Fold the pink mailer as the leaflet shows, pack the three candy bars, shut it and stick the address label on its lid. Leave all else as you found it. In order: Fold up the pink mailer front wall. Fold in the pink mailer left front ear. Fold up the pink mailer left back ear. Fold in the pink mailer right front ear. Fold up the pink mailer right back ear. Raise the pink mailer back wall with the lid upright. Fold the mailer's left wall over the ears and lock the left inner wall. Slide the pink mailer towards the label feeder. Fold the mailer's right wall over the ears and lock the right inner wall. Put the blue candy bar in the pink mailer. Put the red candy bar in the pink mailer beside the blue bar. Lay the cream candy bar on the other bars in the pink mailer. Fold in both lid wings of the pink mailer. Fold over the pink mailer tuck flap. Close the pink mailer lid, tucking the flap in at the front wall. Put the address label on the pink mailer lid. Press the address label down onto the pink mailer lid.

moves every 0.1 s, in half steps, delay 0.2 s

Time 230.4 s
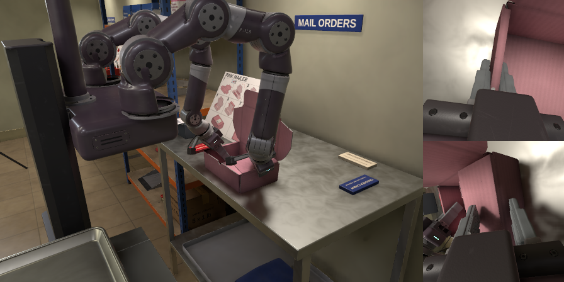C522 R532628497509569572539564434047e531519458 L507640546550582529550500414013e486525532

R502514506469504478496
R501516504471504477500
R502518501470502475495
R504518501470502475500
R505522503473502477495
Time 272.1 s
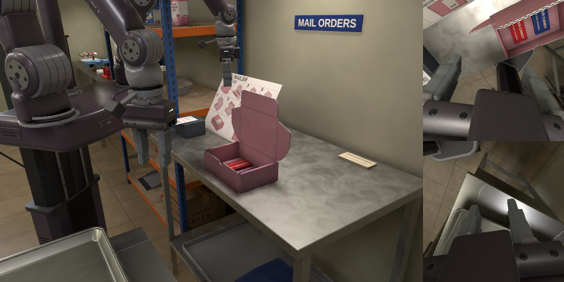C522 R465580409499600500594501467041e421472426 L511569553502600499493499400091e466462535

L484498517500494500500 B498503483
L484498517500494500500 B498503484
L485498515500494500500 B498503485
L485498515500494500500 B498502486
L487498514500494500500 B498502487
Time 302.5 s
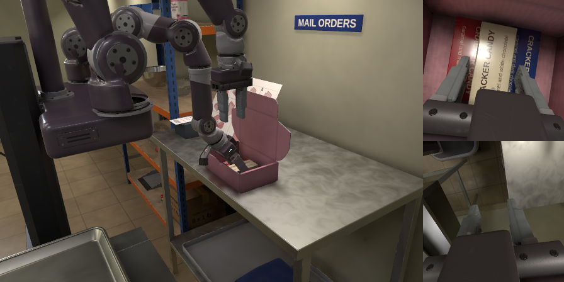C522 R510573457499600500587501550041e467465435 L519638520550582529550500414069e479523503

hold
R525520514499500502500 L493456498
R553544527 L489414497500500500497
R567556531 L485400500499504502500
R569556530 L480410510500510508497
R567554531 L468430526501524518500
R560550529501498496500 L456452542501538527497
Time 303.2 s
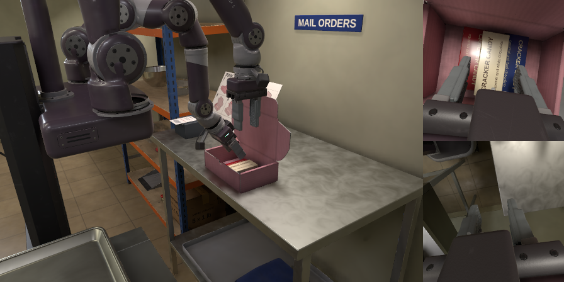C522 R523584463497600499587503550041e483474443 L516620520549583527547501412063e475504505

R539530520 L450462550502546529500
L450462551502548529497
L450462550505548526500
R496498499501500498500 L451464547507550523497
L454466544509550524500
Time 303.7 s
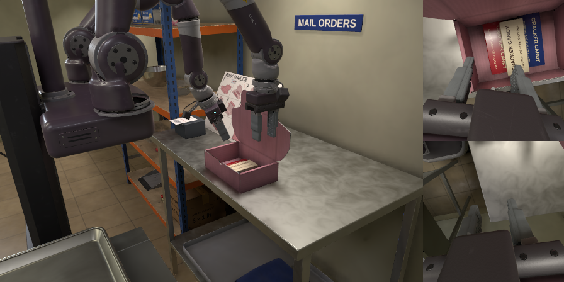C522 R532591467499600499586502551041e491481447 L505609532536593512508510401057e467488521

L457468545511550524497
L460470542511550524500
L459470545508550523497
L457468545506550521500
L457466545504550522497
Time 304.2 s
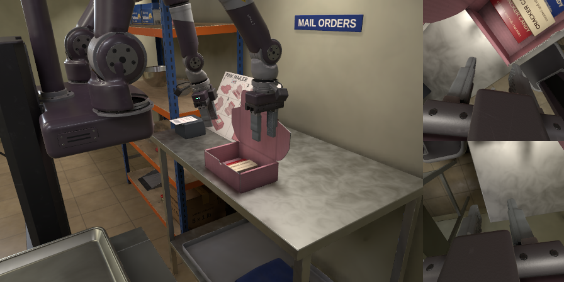C522 R532591467499600500586501551041e491481447 L494601544520598508461515409048e460480530

L456466544502552520500
L456468544499552519497
L456468544497552518500
L459470541494550516500
L474480526497532511500
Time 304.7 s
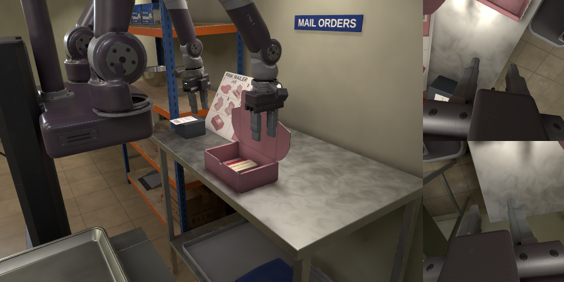C522 R531591467499600500586501551041e491481447 L482593555505600502422506438042e452474537

L489492511499512504500
L496498501
L499498498500500500497
L499498498500500500497
L498498499
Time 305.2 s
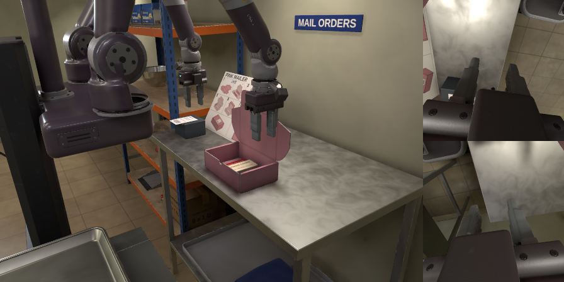C522 R532591467499600500586501551041e491481447 L479590559501600500414501450039e450473540

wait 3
R498498499
L499500496
hold
R498498501 L498498499
hold
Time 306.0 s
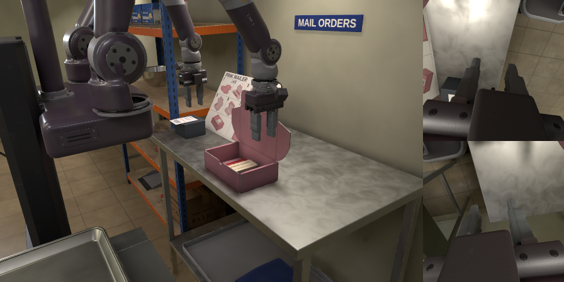C522 R531591467499600500586501551041e491481447 L479591559501600500414501450039e450473539

R510496520502500501500 L523496502498500499500
R534494555507500504500 L566494504493500496500
R556494582512500507500 L600492507490500493500
R563494592514500506500 L612492508487500491500
R563492592514498506500 L612490506487502491500
R559490591514498506500 L607488505487502491500
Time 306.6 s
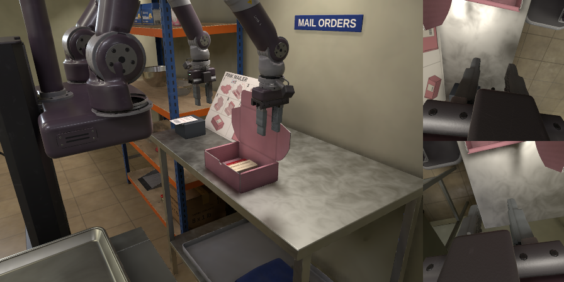C522 R540590480496600505586501551041e498487453 L494589560504600495414501450039e456479541

R546502574512500505500 L588502502490500493500
R528528548509500502500 L556528501494500493500
R515534523 L527534501
R504518507e525496514 L508518500e510524506
Re517482510 Le503506503
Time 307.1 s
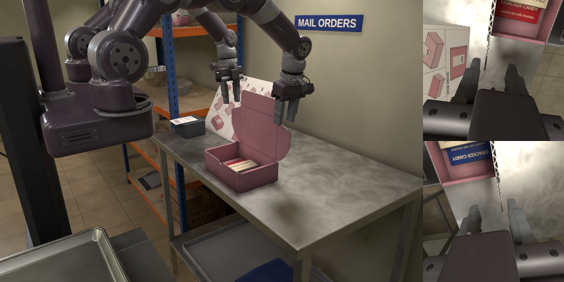C522 R552593498490599514586501552041e507500460 L517592561508599486413500450039e465492543

hold
hold
R499502498500500500497 L498502499500500500497
R499520498 L498520499
R498534499500500500497 L498534499500500500497
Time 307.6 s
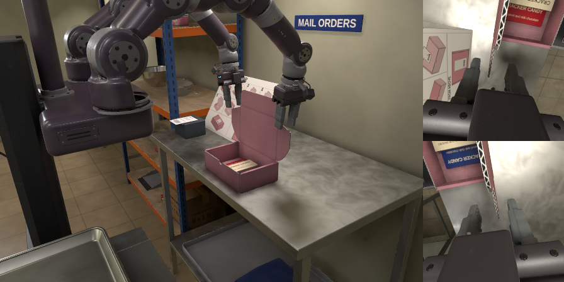C522 R552595499491599514586500551040e509497461 L517593561509599486413501450038e465493543

R498526499500502500500 L498526499500498500500
R498508499502506499497 L498508499499494498497
R493500496500516500500 L493498498499484498500
R490496494500526500497 L490496494500474500497
R488496495500532500500 L490498493500466500500
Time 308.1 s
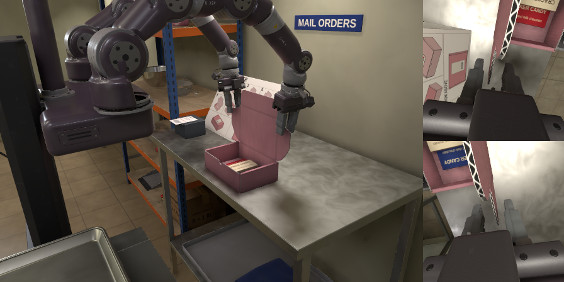C522 R553600499491598515587501549032e510500462 L517599561510598486415501447030e466495544

R486498494500536500497 L489498491500464500497
R488498495500538500500 L489498491500464500500
R489498497500538500497 L491498490500462500497
R487498497500536500500 L491498490500462500500
R485498498500536500497 L490498488500464500497
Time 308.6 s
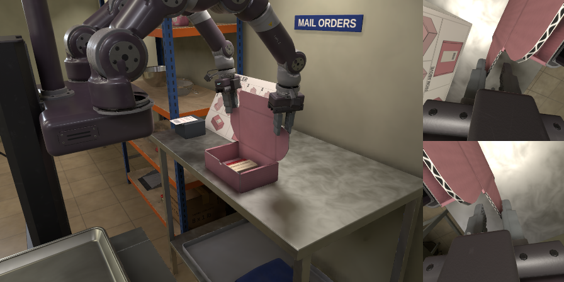C522 R550600498496599516598501519023e507496461 L515599560514598489435501424021e465491542

R485498500500538500500 L492498488500464500500
R485498500500538500497 L492498488500462500497
R485498500500536500500 L494498487500462500500
R486498502500536500497 L494498487498462501497
R487498504500538500500 L496496487498462501500
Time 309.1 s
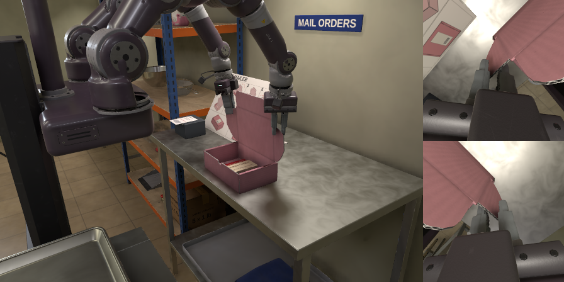C522 R547600498502599516599500484018e504493462 L513599557517598495466501406016e464488539

R487498504502538501497 L498496486500462500497
R487498506502538501500 L498498486499464498500
R487498506500538500497 L498498486498464499497
R487498506500538500500 L500498485498462499500
R488498508502536501497 L501498487498462499497
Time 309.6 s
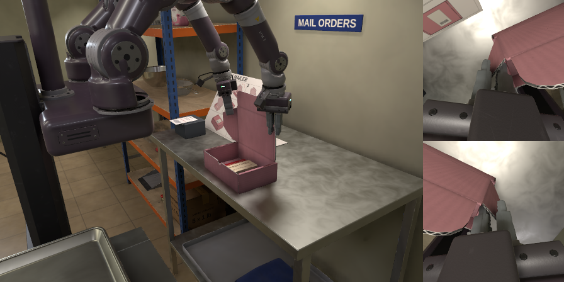C522 R544600499508599515587501452012e502491463 L513599554518598500499500400009e464486536

R485500506504536501500 L498498486499462496500
R486500502505536496500 L495500489500464494500
R484502500509536493497 L492502486499466490500
R479504500512534492500 L489504484500466485497
R478506496516530489500 L485506483501468481500
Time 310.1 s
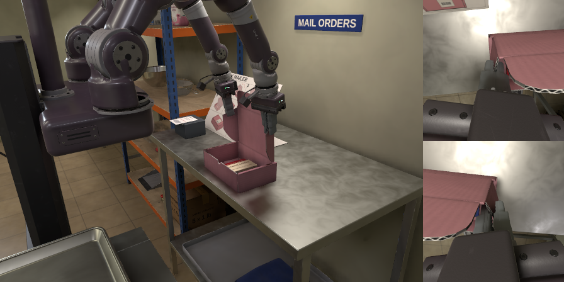C522 R541600500514598514567501426005e498489465 L513599550521598506532499405004e465485532

R475508492518526489500 L482508482500472479500
R474512491521524486500 L480512481501476475500
R473516487522520481500e499496513 L479514477503480472500e491514482
R471520485523516477507e503510518 L476518475503486468507e494526485
R469524486525512476507 L473522478505490467500e506536492
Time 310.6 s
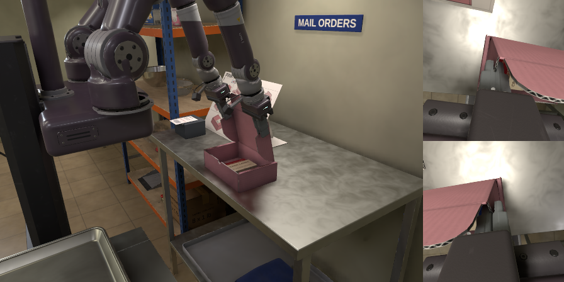C522 R535602500530592526549508413005e494487465 L510601546538591516553493415002e464485528

R471528485523506473500 L472526481509494466500
R474530482519502470500 L475528484516498467500
R477534484516502468500 L475530486520498469507
R477534486516504467500 L478532488523496471500
R480536487517502466507 L480532487522498469500
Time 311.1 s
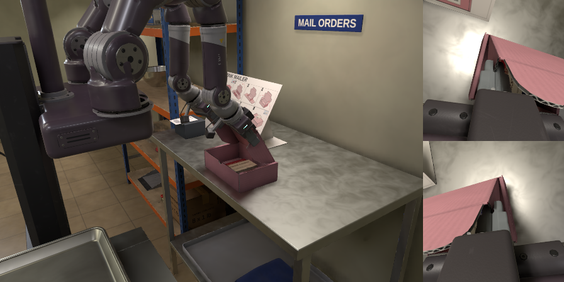C522 R528608496554574539546513412004e492499470 L503608541562573529555486418003e468499523

R482538488520500467500 L480534489520502467500
R485538490522496469500 L483534490517504466500
R487538489523496471500 L485534490515506465500
R489538491519496472500 L487532491514504469500
R490534493516498475500 L490530494513502473500
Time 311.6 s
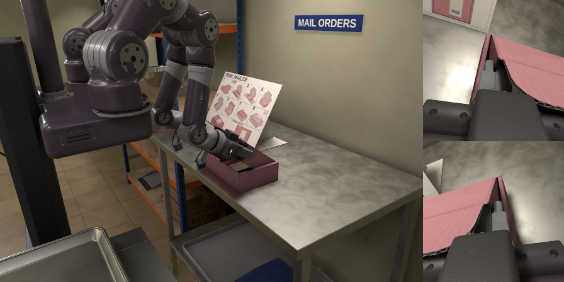C522 R524617494573546550549515414004e489527475 L499617538580545541551486415003e471529517

R492526494512500482500 L491522496511500480500
R494518493507500488500 L493514498506500486500
L496506499
R496504495500500500514 L498500499499502498514
R495500495501496502500 L496498499498504499500
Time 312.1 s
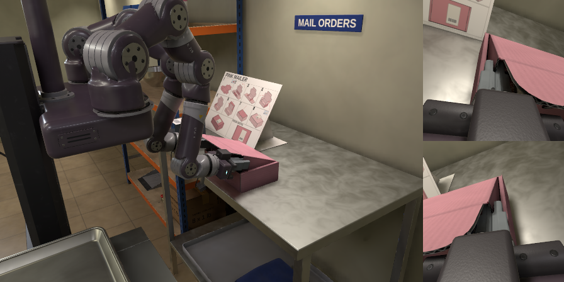C522 R522624493580525555553515417004e486543474 L497624537587524543547485413003e468545513

R492498494504492501500 L493496496497508497500
R482496488507486502500 L480494489496514495500
R471492479509482502500 L468492484495518495500
R478486467507484502500 L462486498495516495500
R496480457504488501500 L462480519496512495500
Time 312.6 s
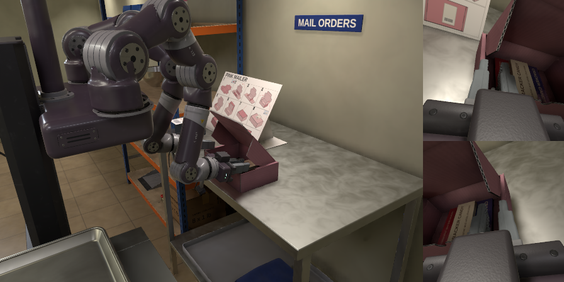C522 R519624491575524562559518421018e490544468 L494623536591523536540482410017e466547520

R516474448 L462474542
R526472445502498499500 L465474552
R518482462 L477482536
R506492486 Le453476509
Le467480486
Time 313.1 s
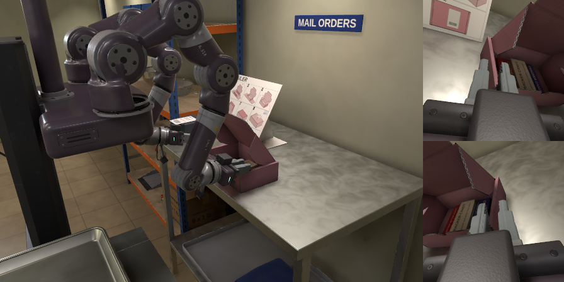C522 R521618479570523567564522426018e503541448 L485618544593521529534479408017e455544545

Le475484484
Le477486486
hold
R500500500
Le478486488
Le480486487
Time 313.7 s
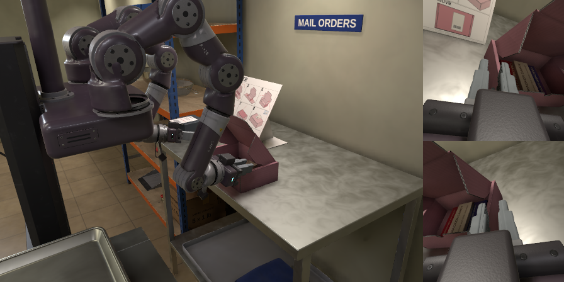C522 R522618479570523567564522426018e503541448 L484617544593521529533479408017e453544544

hold
hold
hold
R501476496477496507497 L507494517508502521506
R500452492456492512500 L514490534516504541500
